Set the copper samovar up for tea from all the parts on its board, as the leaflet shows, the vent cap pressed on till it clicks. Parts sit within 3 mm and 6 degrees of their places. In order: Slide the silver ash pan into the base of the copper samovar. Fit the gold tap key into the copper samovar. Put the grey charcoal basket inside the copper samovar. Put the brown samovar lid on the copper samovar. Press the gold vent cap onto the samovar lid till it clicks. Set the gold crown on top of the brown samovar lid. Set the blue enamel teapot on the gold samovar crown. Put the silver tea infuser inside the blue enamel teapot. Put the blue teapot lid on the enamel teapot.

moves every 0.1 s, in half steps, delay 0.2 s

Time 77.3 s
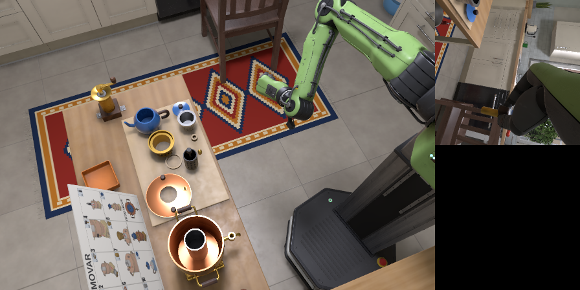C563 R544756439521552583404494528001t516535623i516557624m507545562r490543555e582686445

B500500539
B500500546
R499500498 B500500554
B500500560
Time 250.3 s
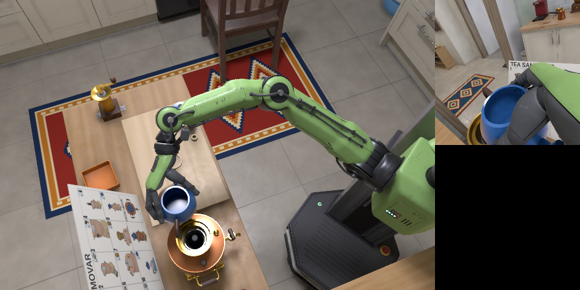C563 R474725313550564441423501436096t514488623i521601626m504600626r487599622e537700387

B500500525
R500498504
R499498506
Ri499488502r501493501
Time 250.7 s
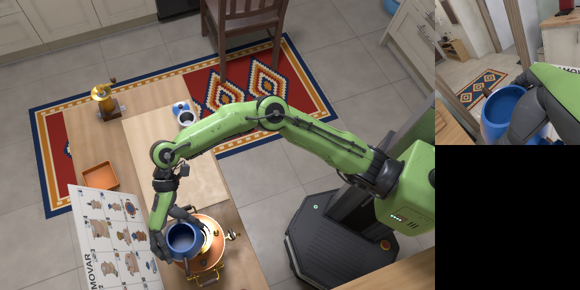C563 R478725294556564447430501428096t514488623i521601626m504600626r487599622e532700372

hold
hold
R507496508496498498500
R514494516494494495500
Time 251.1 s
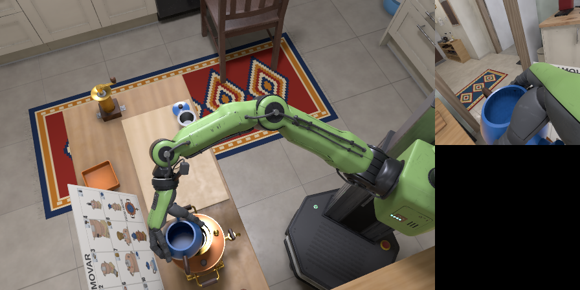C563 R478725295556564447430501428096t514488623i521602625m504600626r487599622e532700372

R527494522492486494500
R535496520496482496500
R528510512497484496500
R514524503498490499500
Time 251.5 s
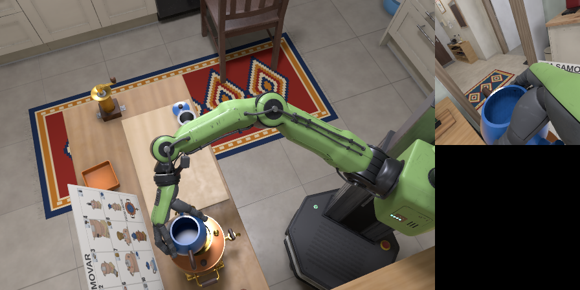C563 R482724299561560448435500424096t514488623i521602625m504600626r487599622e532702375

R504522500500496500500
R500508500
hold
hold
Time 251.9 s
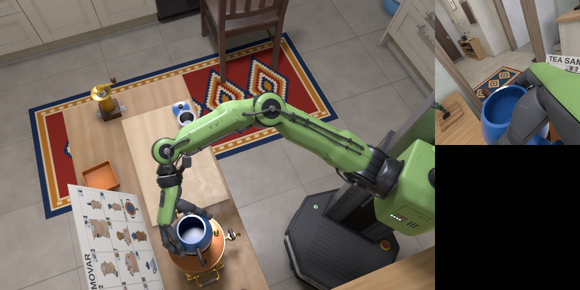C563 R484728299565559451440500420096t514488623i521602625m504600626r487599622e531705376

hold
R500504500
R502508501
R502510501500498500500
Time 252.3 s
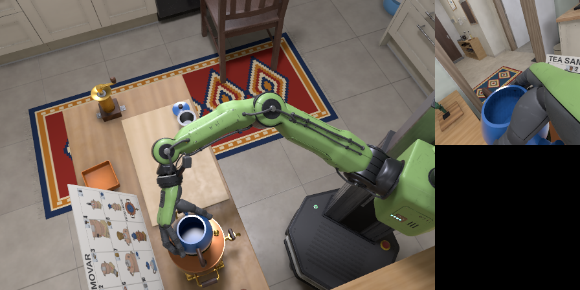C563 R484728299565559451440500420096t514488623i521602625m504600626r487599622e531705376

R502510501
R502512501
R500512500t501530505i498488503m500489501
R500512500
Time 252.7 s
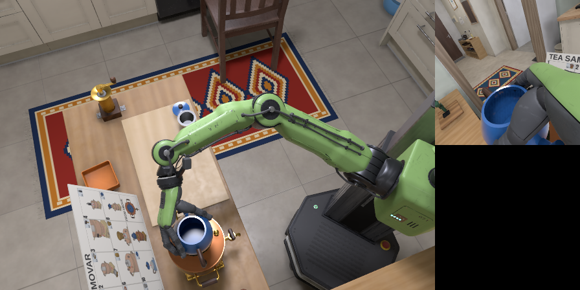C563 R484730300565559452440500420096t514488623i521602625m504600626r487599622e531706376

R502510501500500500500
hold
R502500501
R502500501500500500500
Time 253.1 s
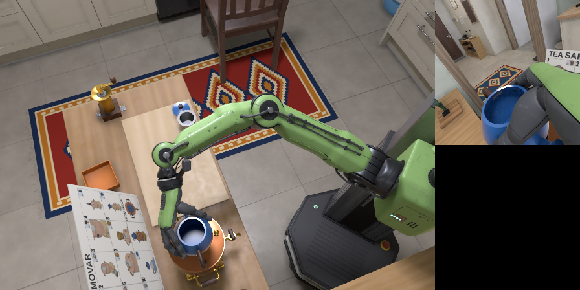C563 R484733300565558452441500419096t514488623i521601626m503600627r486599622e530707377

hold
Rt500522504i499492502m501491501r502495501
R501500498t500507502i500497501m500497500r501498500
Rt500499500i500501500m500501500r500501500
Rt500498499i500502500m500502500r500502500
Rt499498498i500503499m500503499r500503500
Rt499496497i500505498m500504498r500504500
Rt499490495i499511494m500515492r500517492
Rt498490494i499509494m501515492r501515492
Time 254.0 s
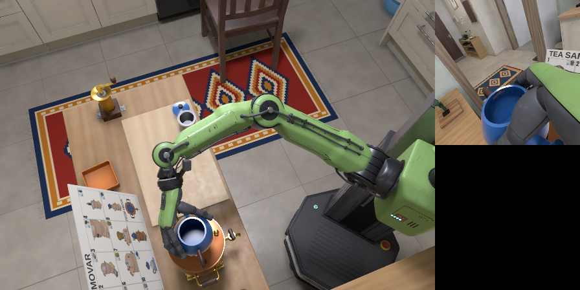C563 R484733300565558452441500419096t515485622i521603625m503602627r486602622e530707377

Rt499493496i500511493m501512493
Rr501505496
Rt502499499
Ri500502499
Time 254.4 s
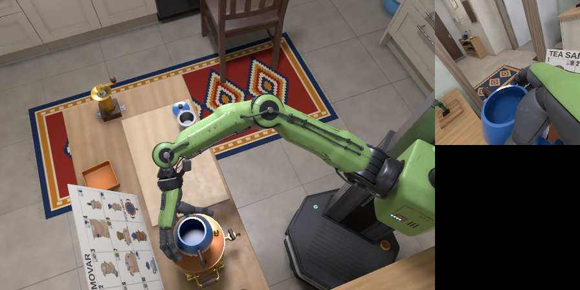C563 R484733300565558452441500419096t513475616i521615618m504618618r487618615e530707377

R500498500
R496492503500502500500
R492482507500504500500
R488474512500506500500
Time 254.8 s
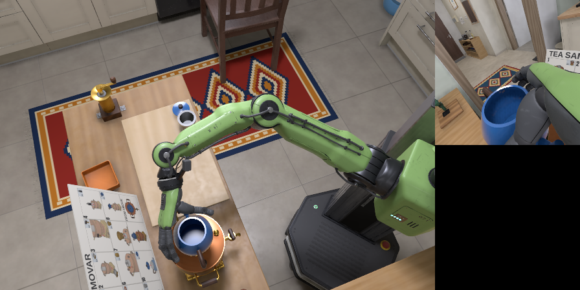C563 R484733300565558452441500420096t515474615i521619616m504620617r487620613e530707377

R487470513500506500500
R488472512499506502500
R488476510499506502500
R493486505
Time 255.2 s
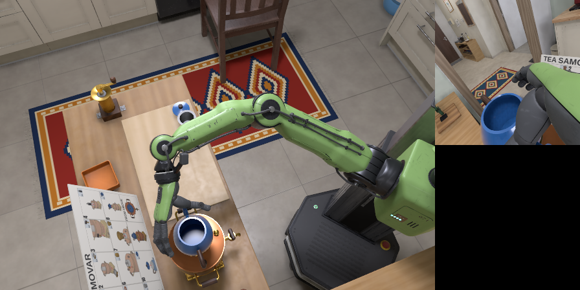C563 R481727302563558449437500422096t515474615i521620616m504620617r487620613e531706376

hold
hold
R495484506501502503500
R487470513501506503500
